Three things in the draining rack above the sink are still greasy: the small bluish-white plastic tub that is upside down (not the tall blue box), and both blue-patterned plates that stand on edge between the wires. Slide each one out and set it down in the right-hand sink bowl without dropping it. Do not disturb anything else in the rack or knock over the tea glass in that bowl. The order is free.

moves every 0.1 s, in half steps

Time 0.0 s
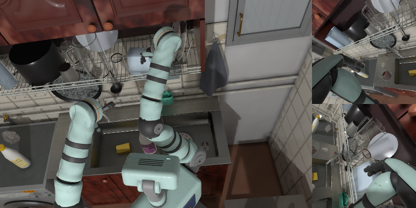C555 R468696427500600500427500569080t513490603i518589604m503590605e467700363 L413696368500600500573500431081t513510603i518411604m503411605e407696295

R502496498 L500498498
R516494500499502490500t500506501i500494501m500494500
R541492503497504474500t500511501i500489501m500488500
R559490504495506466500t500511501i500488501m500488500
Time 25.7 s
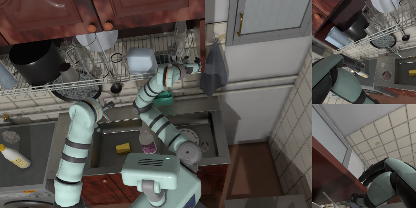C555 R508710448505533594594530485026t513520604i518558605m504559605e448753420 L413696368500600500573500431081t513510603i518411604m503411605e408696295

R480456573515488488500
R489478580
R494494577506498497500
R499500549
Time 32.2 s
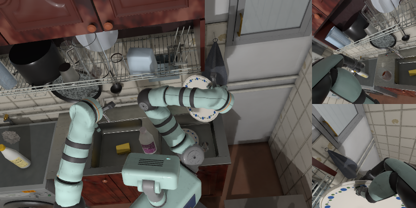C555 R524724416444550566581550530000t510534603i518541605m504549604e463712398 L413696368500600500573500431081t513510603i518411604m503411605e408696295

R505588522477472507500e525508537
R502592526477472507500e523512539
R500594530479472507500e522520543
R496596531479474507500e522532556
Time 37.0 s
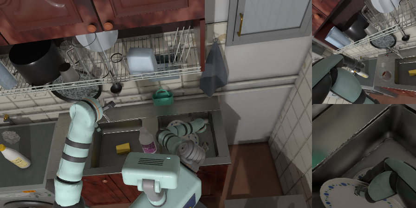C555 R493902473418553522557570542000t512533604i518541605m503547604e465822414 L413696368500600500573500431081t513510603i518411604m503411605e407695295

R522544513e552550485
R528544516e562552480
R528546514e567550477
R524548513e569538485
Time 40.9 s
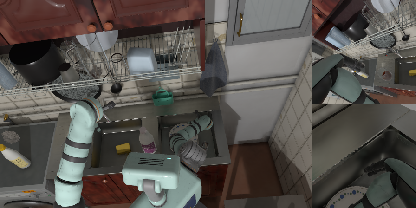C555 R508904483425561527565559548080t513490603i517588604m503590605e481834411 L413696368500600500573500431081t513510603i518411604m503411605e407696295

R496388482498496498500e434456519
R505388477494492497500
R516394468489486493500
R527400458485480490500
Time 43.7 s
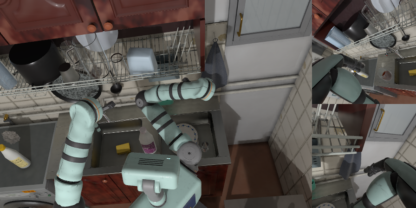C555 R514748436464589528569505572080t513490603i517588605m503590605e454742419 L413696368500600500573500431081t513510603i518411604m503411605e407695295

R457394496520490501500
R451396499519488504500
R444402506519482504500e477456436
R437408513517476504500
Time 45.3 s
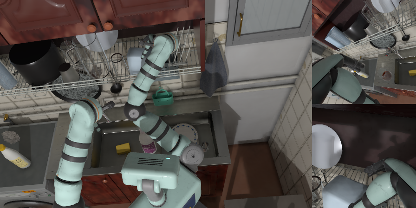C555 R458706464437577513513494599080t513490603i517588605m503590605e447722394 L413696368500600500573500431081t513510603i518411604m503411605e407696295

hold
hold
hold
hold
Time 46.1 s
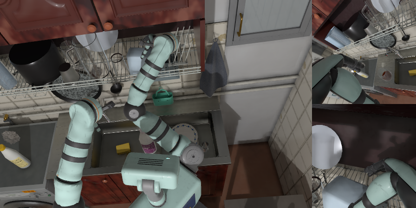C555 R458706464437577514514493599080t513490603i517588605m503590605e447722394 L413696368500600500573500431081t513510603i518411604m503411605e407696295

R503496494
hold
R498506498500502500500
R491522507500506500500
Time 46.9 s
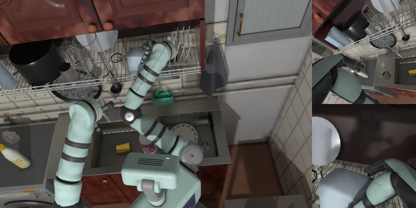C555 R456716466438576517517492598080t513490603i517588605m503590605e442729395 L413696368500600500573500431081t513510603i518411604m503411605e407696295

R503526494
hold
R503500495
Ri501501500
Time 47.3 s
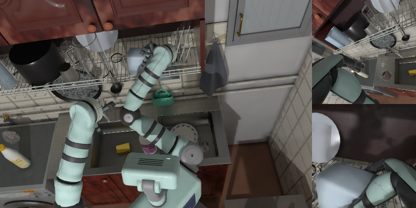C555 R457719466438576516517492598080t513490603i517588605m503590605e440732395 L413696368500600500573500431081t513510603i518411604m503411605e408695295

Ri501502499
Rt500506501i500499500m500495500
Rt500505501i500501500
Rt500505501m500495500
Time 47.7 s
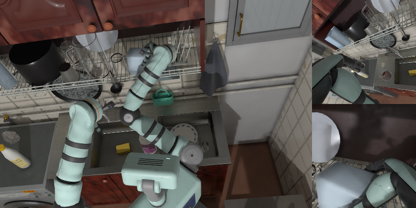C555 R457719466438576516517493598080t513494604i518589604m503585605e440732395 L413696368500600500573500431081t513510603i518411604m503411605e408695295

Rt500506500m500495500
Ri500499500m500495500
Rt500505500m500495500
Rt500505500m500495500
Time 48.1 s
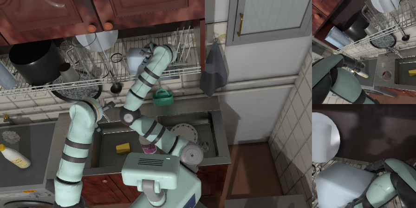C555 R457719466438576516517493598071t513500604i518588604m503580605e440732395 L413696368500600500573500431081t513510603i518411604m503411605e408695295

Rt500506500m500495500
Rt500503500m500495500
Rt500506500i500493502m500498500
Rt500514500i500487503m500495500
Rt501523499i499482503m500493500
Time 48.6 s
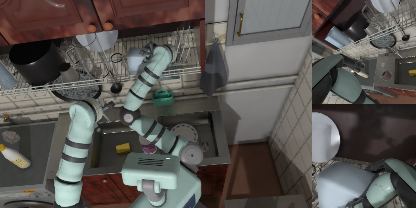C555 R457719466438576516517493598064t513503604i518581606m503579605e440732395 L413696368500600500573500431081t513510603i518411604m503411605e408695295

R499490496t501523499m500491500
R499476496t501524498m500490499
R501464496504502501500
R503456494512500500500m501490499
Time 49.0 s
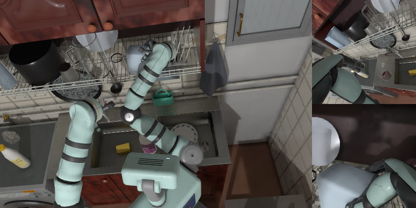C555 R457714466438576518517491598062t513504605i517579606m503578605e441730395 L413696368500600500573500431081t513510603i518411604m503411605e408695295

R503452490516500500500
R504450485514500502500
R506450483514500502500
R507448481514500500500
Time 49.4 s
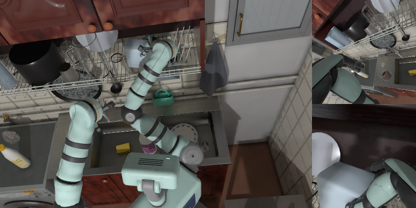C555 R458703464437573527517480596062t513504605i517579606m503578605e443727393 L413696368500600500573500431081t513510603i518411604m503411605e408695295

R506460485510500501500
R503480492
hold
hold
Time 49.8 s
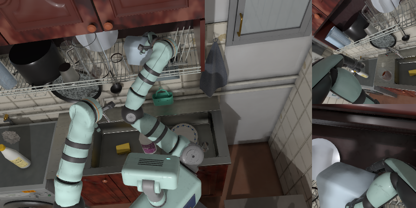C555 R458700463437572529517477596062t513504605i517579606m503578605e444725393 L413696368500600500573500431081t513510603i518411604m503411605e407696295

hold
R512496468
R526496440e493494475
R542494426e500492482
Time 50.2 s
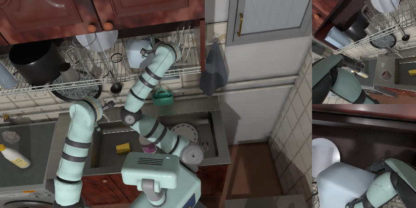C555 R462700455437572529517477596062t513504605i517579606m503578605e443724390 L413696368500600500573500431081t513510603i518411604m503411605e408695295

R558494421e507488491
R566496422e515480492
R569498426e520470487
R574504435496498499500t500524497i500491500e528464482
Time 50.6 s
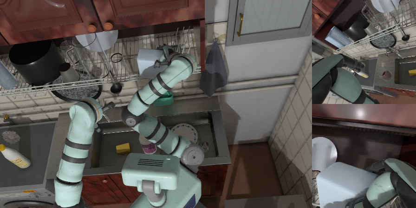C555 R476700439437572529517476596062t513504605i517579606m503578605e446720387 L413696367500600500573500431081t513510603i518411604m503411605e408696295

R581510443494498497500e537456477
R587520454490498497500e545452478
R592530467487498496500e552450485
R598538477485498494500e560454498
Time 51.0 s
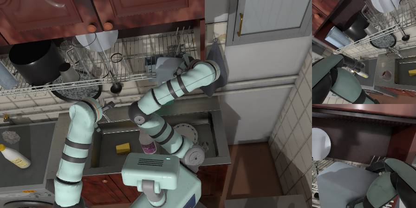C555 R495706430438575523516484597061t513505605i518579606m503579605e455710383 L413696368500600500573500431081t513510603i518411604m503411605e408696295

R599542485483498494500e568460509
R598544491483498494500e572466512
R596544493483496494500e575470518
R596544493483496494500e577478530
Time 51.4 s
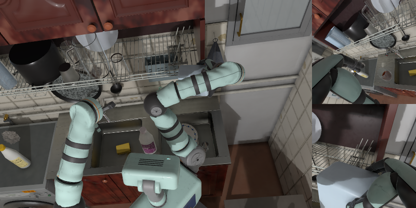C555 R516716428440579511512496599061t513505604i518579606m503579605e471702385 L413696368500600500573500431081t513510603i518411604m503411605e407696295

R596544491483498494500
R594548493483500494500
R591554498485500494500e575504546
R585560503487502494500e568516551
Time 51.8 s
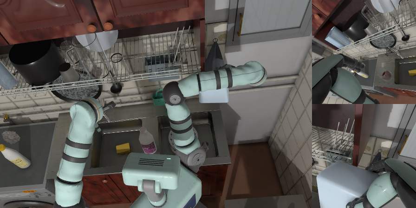C555 R537729427442582501512507599061t513505604i518579606m503579605e489700394 L414696368500600500573500431081t513510603i518411604m503411605e407695295

R578566510489506493500e561528564
R563576520491510493500
R548582530495514493500
R528586541499518494500
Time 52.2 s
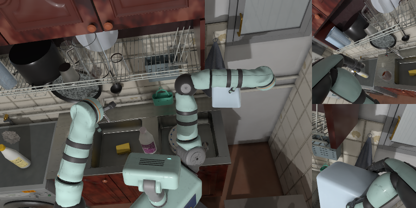C555 R550746433445584501520512597061t513505604i518579606m503579605e500708409 L414696367500600500573500431081t513510603i518411604m503411605e407695295

R509586549505520493500
R489584554509522493500
R473580556511524494500
R461576556514524496500
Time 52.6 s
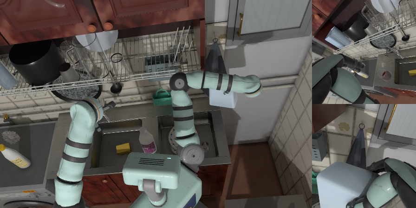C555 R548766446449585515536505593061t513505604i518579606m503579605e494721422 L414696368500600500573500431081t513510603i518411604m503411605e407695295

R455572557516524496500
R453570557516526496500e425568530
R451572555516526498500t502523498m500489500
R453578553514526498500
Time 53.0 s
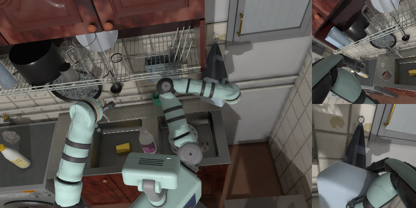C555 R538783459456583534553493585061t513505605i518579606m503579605e478735429 L413696368500600500573500431081t513510603i518411604m503411605e407695295

R456580548514526498500
R458584544512528498500
R461588540512530498500e423594494
R466592533510530501500e430608489
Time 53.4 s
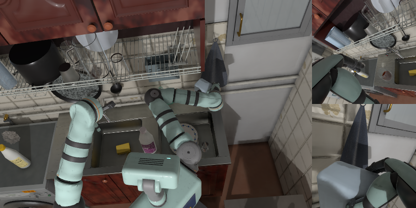C555 R530802470466580549569486571061t513505605i518579606m503579605e462753429 L413696368500600500573500431081t513510603i518411604m503411605e407695295

R472596528508530501500
R477600521508532503500
R482602515506532503500
R489604506503532506500
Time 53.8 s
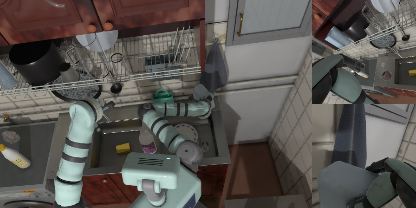C555 R526825475477577560584485552061t513505605i518579606m503579605e450774424 L413696368500600500573500431081t513510603i518411604m503411605e408696295

R494606499501532506500
R497608492501532506500e482570470
R499606490501532508500
R501604492501528508500
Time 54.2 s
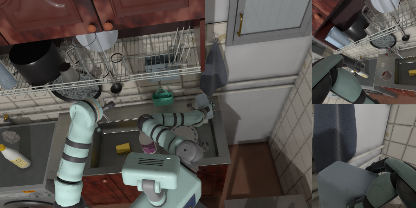C555 R526849474488576564595489531061t513505605i518579606m503579605e446790418 L413696368500600500573500431081t513510603i518411604m503411605e408696295

R501602494499526506500
R499598494499522504500
R499594494501518504500
R499588494501512504500e518558483
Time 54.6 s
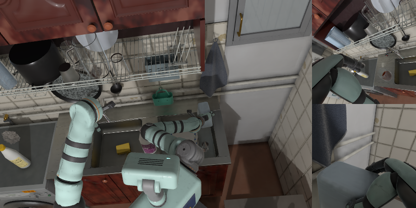C555 R527871474495576565598493516061t513505605i518579606m503579605e448805413 L413696368500600500573500431081t513510603i518411604m503411605e408696295

R501584496500508502500e522558481
R501582496
R502582498
R502582498
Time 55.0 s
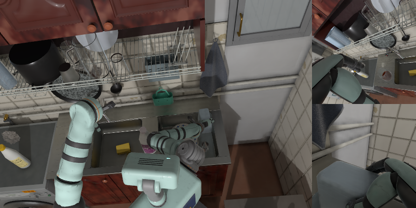C555 R527890474497576565599493513061t513505605i518579606m503579605e454819408 L413696368500600500573500431081t513510603i518411604m503411605e408696295

R502576498
R499546496t500523497i501491501
hold
hold
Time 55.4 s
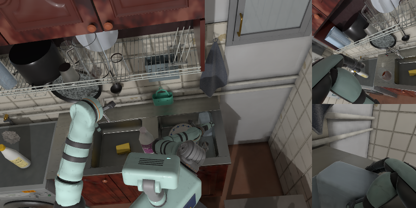C555 R527899474497576565599493513061t513505605i518579606m503579605e459828403 L414696368500600500573500431081t513510603i518411604m503411605e408696295

hold
hold
hold
hold
R502494500
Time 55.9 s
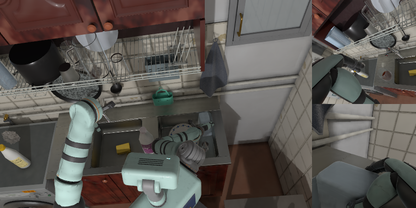C555 R527899474496576565599493513061t513505604i518579606m503579605e459828403 L413696368500600500573500431081t513510603i518411604m503411605e408696295

hold
hold
hold
R499518492498502500500
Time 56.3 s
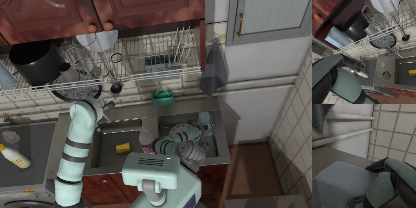C555 R527899474496576565599493513061t513505604i518579606m503579605e459828403 L413696368500600500573500431081t513510603i518411604m503411605e408696295

R498540488498504502500
R501546490
R505544493t502524498i499491501m498491499
R507536495
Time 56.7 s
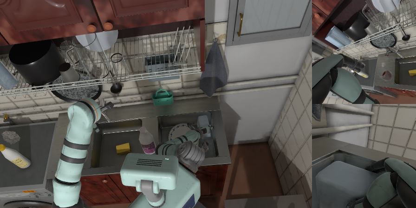C555 R526909472498576564599493512061t513504604i519579606m504578606e464834399 L412696367500600500573500431081t513510603i518411604m503411605e408696295

R510528497t501523498i499488501m499491499
R508520497500500502500
R506516497
R506510497
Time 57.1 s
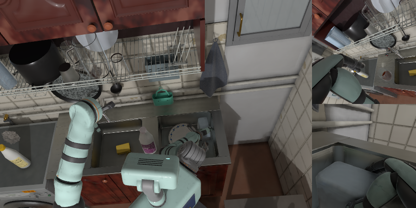C555 R526914472498577564599493511061t513504605i518578606m504578606e468838396 L413696368500600500573500431081t513510603i518411604m503411605e408696295

hold
hold
hold
R506498499500500502500t499518499i499492501m500494499
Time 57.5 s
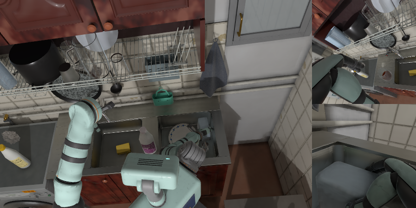C555 R526914472498577564599493511061t513504605i518578606m504578606e468838396 L413696368500600500573500431081t513510603i518411604m503411605e408696295

R506496499t500506500i500497500m500498500
Rt500499500i500501500m500501500
R508494499t500499500
Rt500499500i500502500m500503500
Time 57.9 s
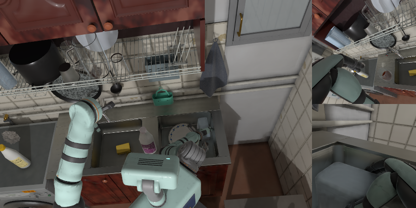C555 R526914472497577564599494511065t513500604i518579606m504578606e468838396 L413696368500600500573500431081t513510603i518411604m503411605e408696295

R506490499t500499500i500503500m500504500
R506474499t500494500i500505500m500508500
R506458499t500491500i500506500m500510499
R508448497t500494500m500511498
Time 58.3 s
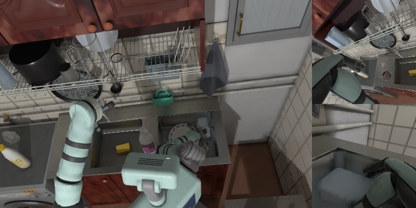C555 R526908473497576564599494511078t513493604i518586605m503581607e464834398 L413696368500600500573500431081t513510603i518411604m503411605e408696295

R508438497500498500500t500499500i499500500m500511497
R510420497500494500500i499499500m500511497
R508406497500488500500m500511497e461436542
R506400497500486500500m500503499e463430541
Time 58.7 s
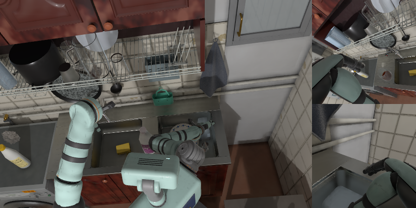C555 R527891472493576564598494517080t513494604i517584606m503592604e456823406 L413696368500600500573500431081t513510603i518411604m503411605e408695295

R504396497500486500500m500494501e469432537
R502394498500484500500e474434534
R500400498500484500500m500494501e482440529
R499438496e490462517
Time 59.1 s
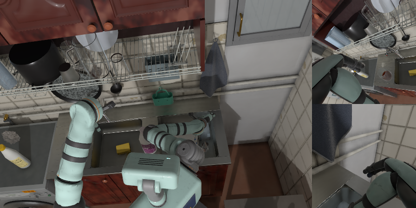C555 R527870472486576563596494528078t513494604i517585605m503585605e450809413 L413696368500600500573500431081t513510603i518411604m503411605e408696295

R501476496
hold
hold
hold
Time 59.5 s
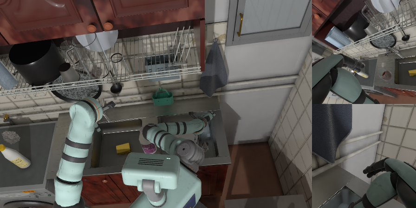C555 R527869472486576563596494528078t513494604i517585605m503585605e450807414 L413696368500600500573500431081t513510603i518411604m503411605e407695295

hold
hold
hold
hold
hold
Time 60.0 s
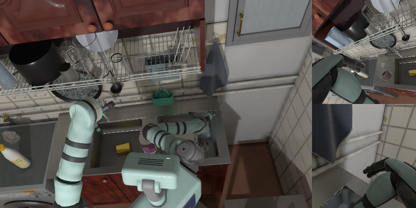C555 R527869472486576563596494528078t513494604i517585605m503585605e450807414 L413696368500600500573500431081t513510603i518411604m503411605e407695295

hold
hold
hold
hold
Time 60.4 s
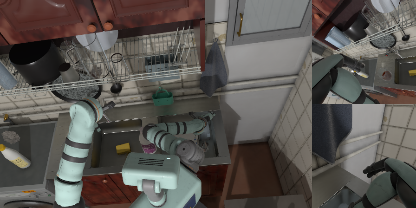C555 R527869472486576563596494528078t513494604i517585605m503585605e450807414 L413696368500600500573500431081t513510603i518411604m503411605e407695295

hold
hold
hold
hold
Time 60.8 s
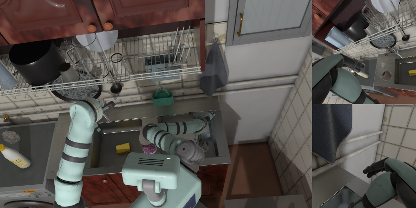C555 R527869472486576563596494528078t513494604i517585605m503585605e450807414 L413696368500600500573500431081t513510603i518411604m503411605e407695295

done
